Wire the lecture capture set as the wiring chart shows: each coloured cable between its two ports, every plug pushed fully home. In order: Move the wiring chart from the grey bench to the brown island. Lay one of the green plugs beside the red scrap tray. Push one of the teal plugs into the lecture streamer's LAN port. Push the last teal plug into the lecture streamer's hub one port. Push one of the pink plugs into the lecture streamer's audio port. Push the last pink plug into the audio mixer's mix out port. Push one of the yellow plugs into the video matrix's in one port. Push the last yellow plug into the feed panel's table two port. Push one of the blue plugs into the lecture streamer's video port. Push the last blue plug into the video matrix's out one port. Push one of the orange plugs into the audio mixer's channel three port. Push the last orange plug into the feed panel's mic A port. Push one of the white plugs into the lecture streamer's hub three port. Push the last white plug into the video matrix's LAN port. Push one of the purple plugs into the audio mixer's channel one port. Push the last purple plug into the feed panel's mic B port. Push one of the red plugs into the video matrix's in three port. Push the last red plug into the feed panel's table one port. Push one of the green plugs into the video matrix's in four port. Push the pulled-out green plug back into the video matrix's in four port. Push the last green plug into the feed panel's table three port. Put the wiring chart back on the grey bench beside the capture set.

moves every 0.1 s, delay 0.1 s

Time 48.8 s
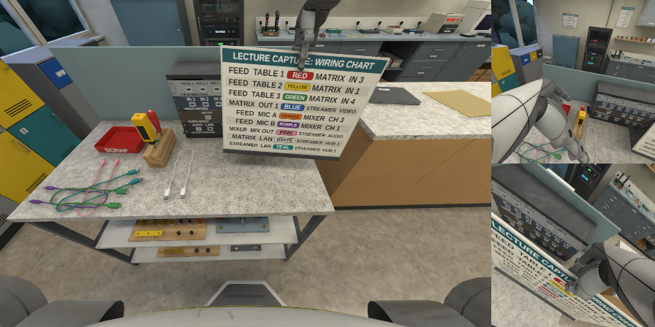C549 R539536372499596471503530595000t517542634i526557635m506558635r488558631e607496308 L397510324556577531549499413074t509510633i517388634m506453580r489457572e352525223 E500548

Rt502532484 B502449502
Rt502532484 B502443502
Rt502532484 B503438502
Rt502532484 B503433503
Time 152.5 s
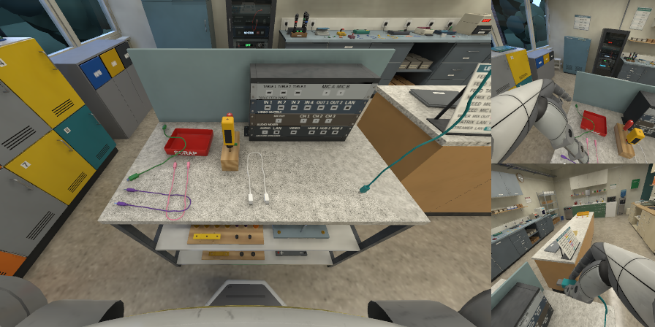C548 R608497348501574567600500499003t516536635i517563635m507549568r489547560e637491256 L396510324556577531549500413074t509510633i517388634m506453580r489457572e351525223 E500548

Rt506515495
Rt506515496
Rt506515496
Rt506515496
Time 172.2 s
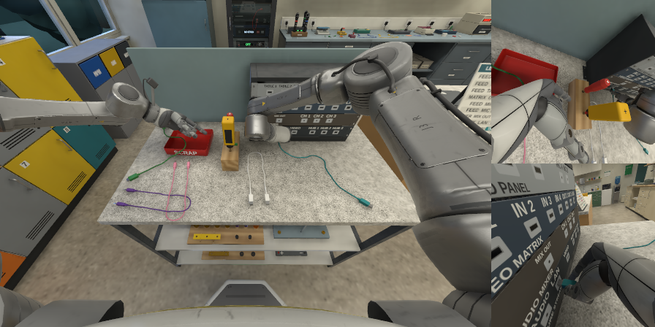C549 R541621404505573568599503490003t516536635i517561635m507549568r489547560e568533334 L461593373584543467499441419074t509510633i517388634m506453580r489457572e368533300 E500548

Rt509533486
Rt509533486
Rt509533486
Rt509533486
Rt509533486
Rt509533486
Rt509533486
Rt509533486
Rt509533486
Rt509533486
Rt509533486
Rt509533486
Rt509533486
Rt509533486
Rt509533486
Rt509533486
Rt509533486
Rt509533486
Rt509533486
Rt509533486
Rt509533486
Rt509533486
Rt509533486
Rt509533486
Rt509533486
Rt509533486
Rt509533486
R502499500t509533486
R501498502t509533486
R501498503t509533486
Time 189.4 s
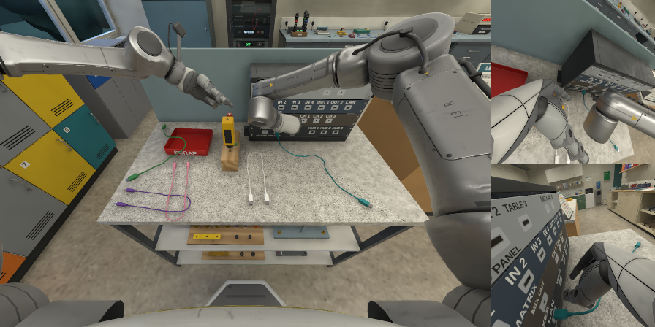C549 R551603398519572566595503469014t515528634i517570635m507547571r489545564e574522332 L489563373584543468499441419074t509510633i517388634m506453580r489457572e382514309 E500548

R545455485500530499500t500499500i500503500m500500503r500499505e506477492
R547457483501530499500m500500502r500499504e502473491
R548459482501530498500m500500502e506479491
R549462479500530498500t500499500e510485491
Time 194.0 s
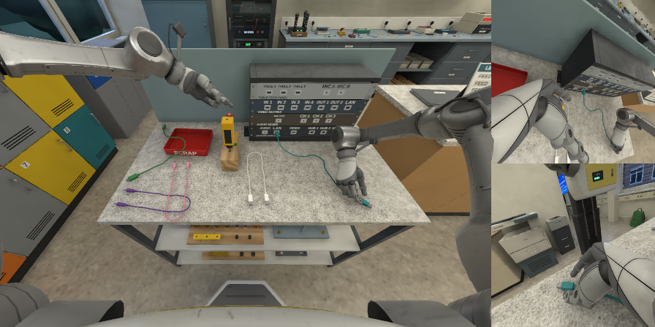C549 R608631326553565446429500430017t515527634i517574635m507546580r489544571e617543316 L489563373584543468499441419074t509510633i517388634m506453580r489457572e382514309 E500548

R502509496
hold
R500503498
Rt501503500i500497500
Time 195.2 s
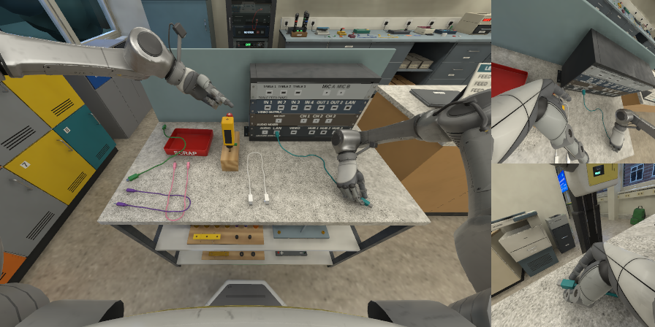C549 R609634326554565447429501430010t515529635i517564636m507547580r489544571e618545316 L489563373584543468499441419074t509510633i517388634m506453580r489457572e382514309 E500548

Rt501507500i500494500
Rt501508500i500494500
Rt501509499i500497499
R500503497t501510497i501493497m500500499r500500499
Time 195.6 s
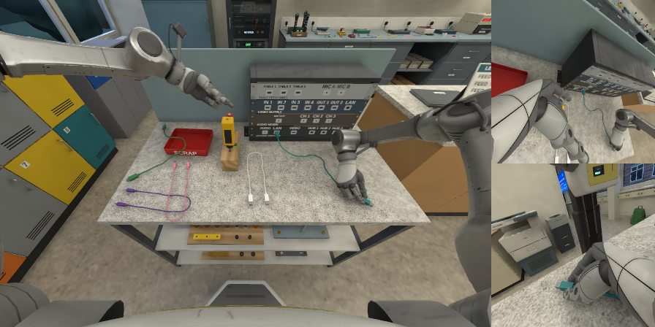C549 R609634326554565447429501430007t515529636i517559637m507547580r489544571e618545316 L489563373584543468499441419074t509510633i517388634m506453580r489457572e382514309 E500548

Rt502517495i502487495m500500497r500500497
Rt502522493i503482493m500500496
Rt502522493i503484493r500500497
Rt502522494m500500497r500500497
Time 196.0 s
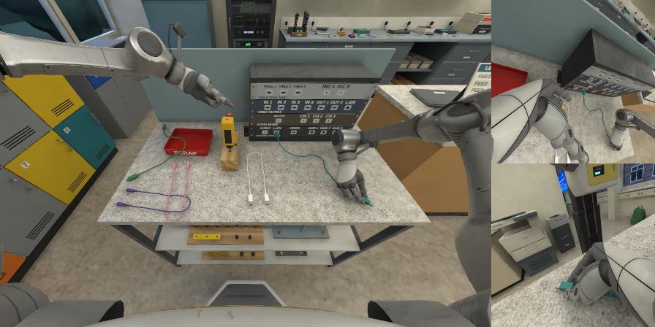C549 R609634326554565447429501430005t515530635i518557635m507547577r489544568e618545316 L489563373584543468499441419074t509510633i517388634m506453580r489457572e382514309 E500548

Rt502522494m500500497r500500497
Rt503522494i503485494m500500497r500500497
Rt503522494m500500497r500501497
Rt502522494m500500497r500501497
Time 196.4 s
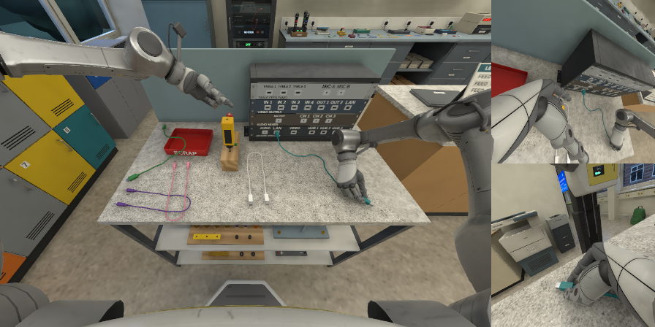C549 R609634326554565447429501430005t515530635i519557635m507547573r489544564e618545316 L489563373584543468499441419074t509510633i517388634m506453580r489457572e382514309 E500548

Rt502522494m500500497r500501497
Rt503522494m500500497
Rt503522494m500501497r500501498
hold
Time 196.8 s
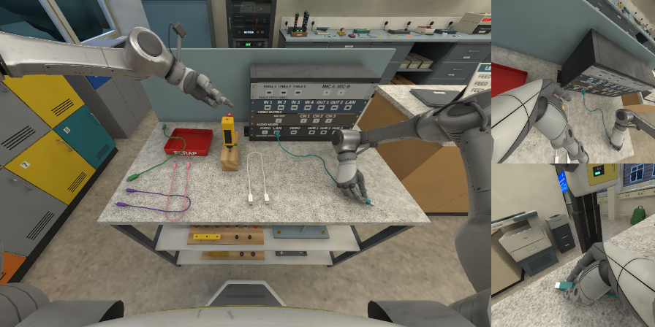C549 R609634326554565447429501430005t515530635i520557635m507547569r489545561e618545316 L489563373584543468499441419074t509510633i517388634m506453580r489457572e382514309 E500548

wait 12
Rt505522494m500501499r500501500
hold
R498495498t506531489i502477489m500501500
R497480501499499501500t507537485i504471485
R493469507500492501500t507532487i504473486
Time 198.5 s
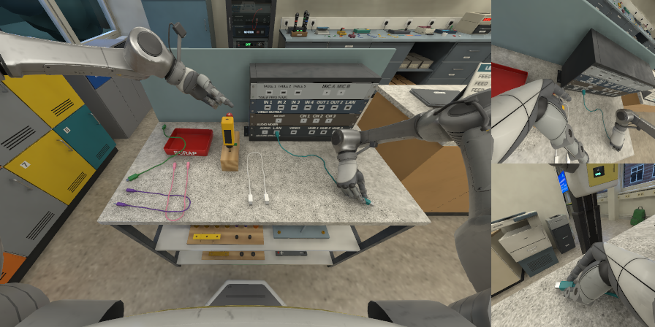C549 R609632326554565447429501429005t515532635i520558636m507549568r489547560e618544315 L489563373584543467499441419074t509510633i517388634m506453580r489457572e382514309 E500548

R488468513500480501500t506527491i503476489
R482474518500470501500t506529489i505472487
R480480523500467500500t506532487i506469484
R479485525500466500500t507534486i507468483
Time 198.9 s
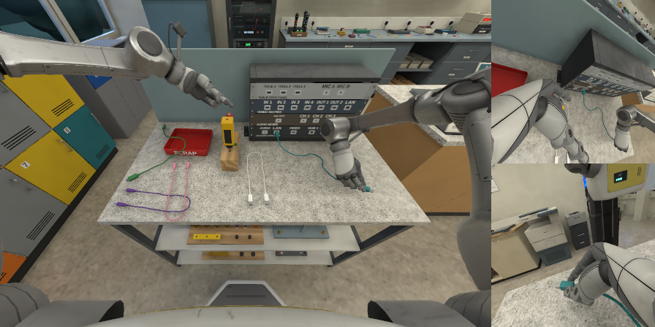C549 R604621333566567466454500411004t516533634i518559636m507549568r489547560e613536319 L489563373584543467499441419074t509510633i517388634m506453580r489457572e382514309 E500548

R480489526500466501500e460486519
R481492527500466501500
R481494527500466501500
R482496528500466501500
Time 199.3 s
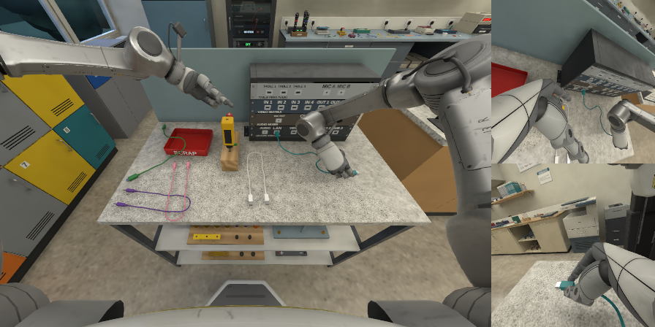C549 R597617346574568500500500400004t516533634i518558636m507549568r489547560e599529325 L489563373584543467499441419074t509510633i517388634m506453580r489457572e382514309 E500548

R484498529500466501500
R485499529500466501500
R487499530500466501500
R489500530500466501500
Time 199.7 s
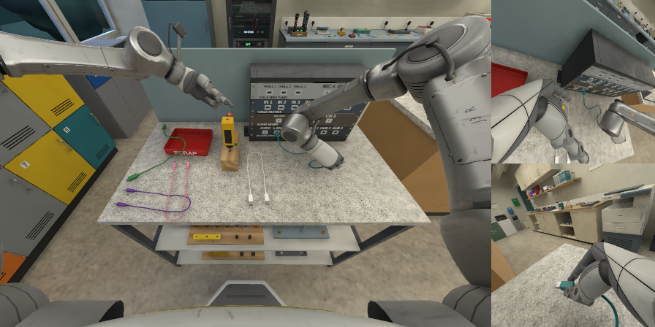C549 R591616360564569534547500412004t516533634i518558636m507549568r489547560e588524328 L489563373584543467499441419074t509510633i517388634m506453580r489457572e382514309 E500548

R491501531500467501500e494493500
R493502532500466501500e504497498
R495502533500466501500e513501496
R497503533500466501500e520502494
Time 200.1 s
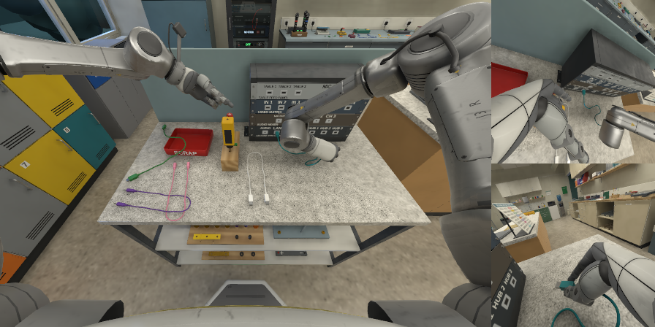C549 R586617377537570561586500449004t516533634i518558636m507549568r489547560e588520328 L489563373584543467499441419074t509510633i517388634m506453580r489457572e382514309 E500548

R498503534500466501500
R500503532500469500500
R501503530500473500500
R501504526500481500500e516508496
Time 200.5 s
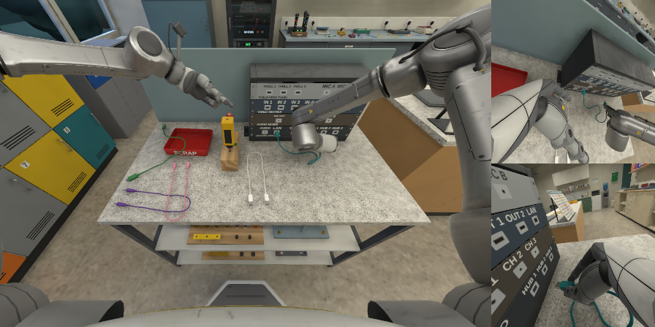C549 R584619390511571570599499485004t516533634i518558636m507549568r489547560e593519325 L489563373584543468499441419074t509510633i517388634m506453580r489457572e382514309 E500548

R501503521500490501500e514513498
R502502514e508512500
Rt506530488i506471485
Rt505527490i505474488m500500499r500500499
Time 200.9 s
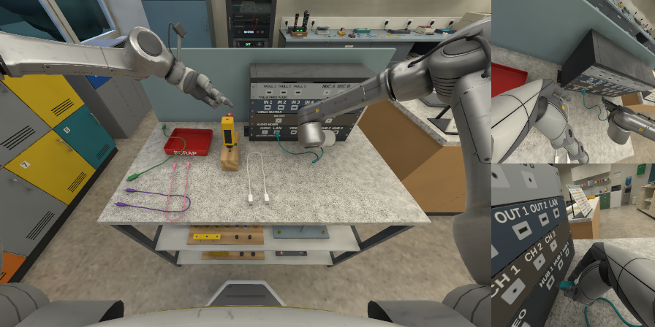C549 R584620398501571570600500498004t516533634i518558636m507549568r489547560e597522324 L489563373584543468499441419074t509510633i517388634m506453580r489457572e382514309 E500548

Rt504519494i503481492
Rt504516496i503484494
Rt504516496
Rt504517495
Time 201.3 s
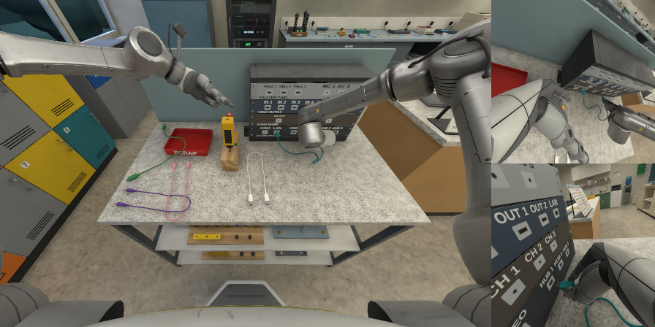C549 R584620398501571571600500498005t515532635i518559636m507549567r489547560e598522324 L489563373584543468499441419074t509510633i517388634m506453580r489457572e382514309 E500548

hold
hold
R500499499
hold
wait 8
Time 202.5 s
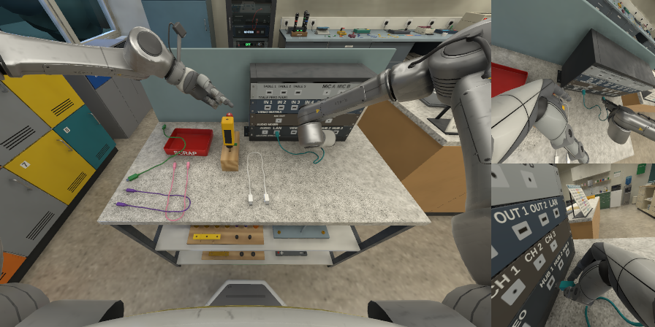C549 R584620398501571571600500498005t516533635i518559636m507549567r489547560e598522324 L489563373584543468499441419074t509510633i517388634m506453580r489457572e382514309 E500548

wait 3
Rt504516495i502483493
Rt504516496
Rt504516495
Rt505517495
hold
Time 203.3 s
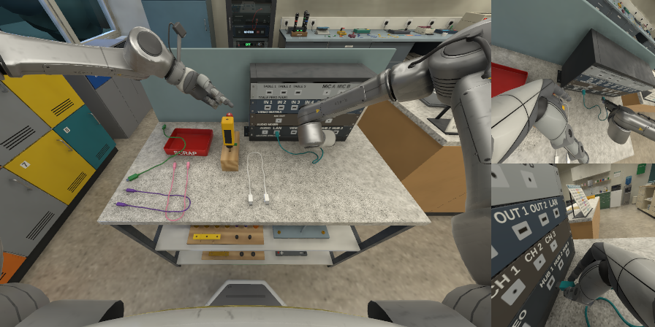C549 R584620398501571571600500498005t515532635i518558636m507549567r489547560e598522324 L489563373584543468499441419074t509510633i517388634m506453580r489457572e382514309 E500548

hold
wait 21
R501500500504501500500
R501502502507503501500
R500503502508503502500
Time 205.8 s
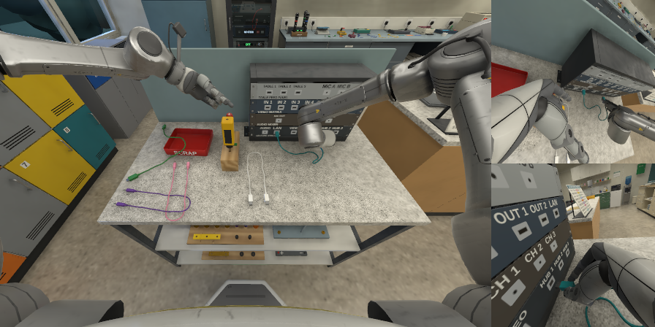C549 R584620398501569572600500498005t515532635i518558636m507549567r489547560e598523324 L489563373584543468499441419074t509510633i517388634m506453580r489457572e382514309 E500548

R500501502508503502500
R500501502507503501500
R500500503506502501500
R500500504
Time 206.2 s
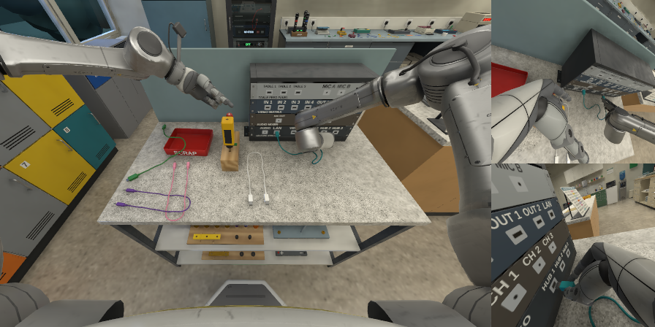C549 R584621400503561580600503493005t515532635i518558636m507549567r489547560e596527326 L489563373584543468499441419074t509510633i517388634m506453580r489457572e382514309 E500548

R501500505
hold
hold
Rt504520494i504480491m500500501r500500501
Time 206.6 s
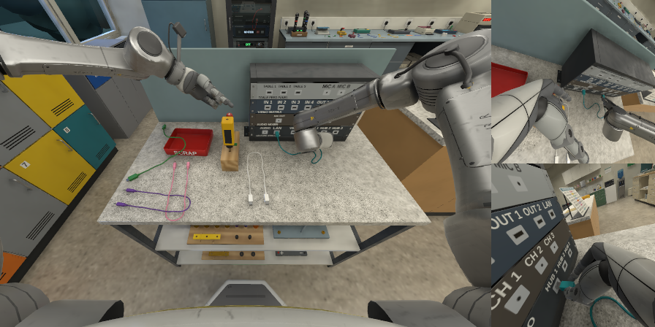C549 R584621402503559581600504493005t515532635i518558636m507549567r489547560e596527326 L489563373584543468499441419074t509510633i517388634m506453580r489457572e382514309 E500548

Rt503518495i503482493
Rt504520494i504480492
Rt504523493i504477490
Rt504526491i505474487
Rt505530489i506471485
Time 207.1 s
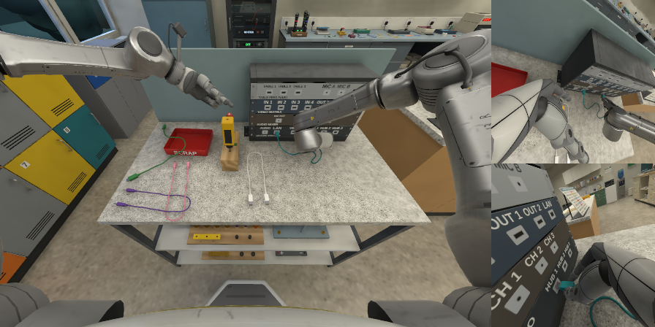C549 R585621402503559581600504493005t516532635i518558636m507549568r489547560e596527326 L489563373584543468499441419074t509510633i517388634m506453580r489457572e382514309 E500548

Rt505532487i506468483
R500499500t505534486i506468482
Rt505534486
Rt505534487
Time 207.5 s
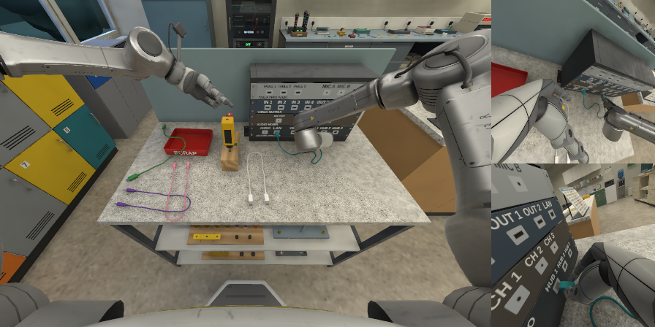C549 R585621402503559581600504493005t516533634i518558636m507549568r489547560e596527326 L489563373584543468499441419074t509510633i517388634m506453580r489457572e382514309 E500548

Rt505533487
Rt505534487
Rt505534486
Rt505534486
Rt505534486
Rt505534487
Rt505534487
Rt505534486
Rt505534486
Rt505534486
Rt505534486
Rt505534486
Rt505534487
Rt505534487
Rt505534486
Rt505534486
Rt505534486
Rt505534486
Rt505534486
Rt505534486
Rt505534486
Rt505533486
Rt505533486
Rt505533487
Rt505533487
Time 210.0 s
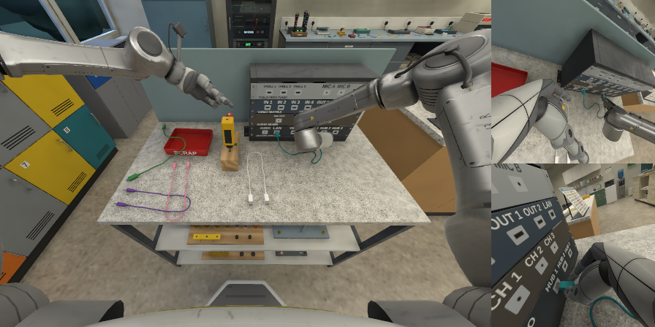C549 R585621402503559581600504493005t516533634i518558636m507549568r489547560e596527326 L489563373584543468499441419074t509510633i517388634m506453580r489457572e382514309 E500548

Rt505533487
Rt505533487
R500499501t505533487
R500499503t505533487
R500500504t505533487
R500501505t505533487
R500500505t505533487
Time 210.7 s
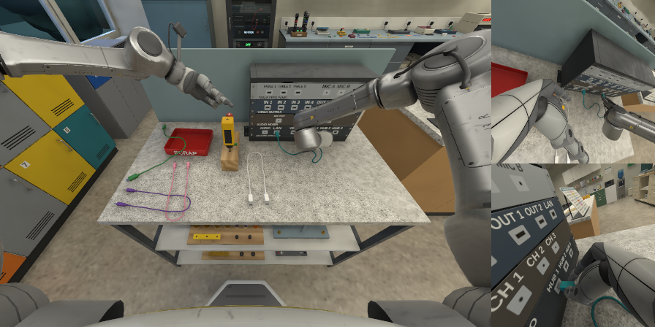C549 R585621403504559581600504493005t516532634i518558636m507549568r489547560e596528327 L489563373584543468499441419074t509510633i517388634m506453580r489457572e382514309 E500548

R500499507t505533487
R500499508t505533487
R500501508t505533487
R500502509t505533487
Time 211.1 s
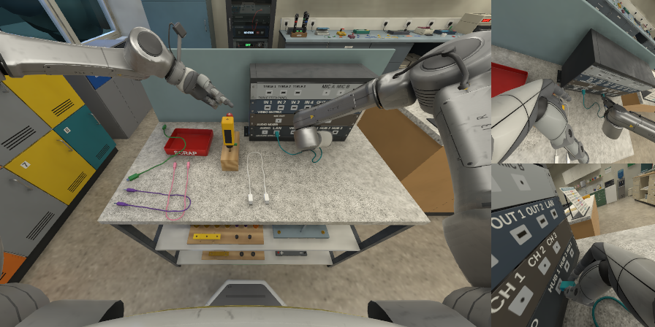C548 R585621404503559580600504493005t516532634i518558636m507549568r489547560e596528327 L489563373584543468499441419074t509510633i517388634m506453580r489457572e382515310 E500548

R500503508t504534486i506468483
R500502506t504534486
R499498505t504534486
R500499505t504534486
